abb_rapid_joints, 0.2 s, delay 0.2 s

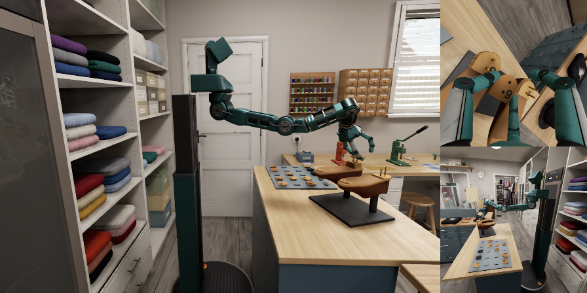R joints 22 72 44 38 -112 48, 726 -168 1170, 55 -5 -83, 35 -89 28, 56, tips 0 -37 154, 34 20 153, -29 17 152. Torso joints 737. Base. Camera 141 -1209 1433, -6 98 -21, 100 6 -2
MoveAbsJ [22.1,72.2,43.5,38.0,-111.9,47.7], vmax, fine, tool0;
g_MoveTo 56.3;
Set_thumb [0.0,-36.7,153.8];
Set_index [34.1,19.7,152.5];
Set_middle [-28.9,16.7,152.0];
Set_torso [737.3];
Set_base [0.0,0.0,0.0];

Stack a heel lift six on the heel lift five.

MoveAbsJ [19.2,72.1,41.4,40.6,-110.7,46.8], vmax, fine, tool0;
g_MoveTo 41.9;
Set_thumb [0.0,-29.8,152.3];
Set_index [34.0,19.1,152.5];
Set_middle [-18.1,10.3,148.6];
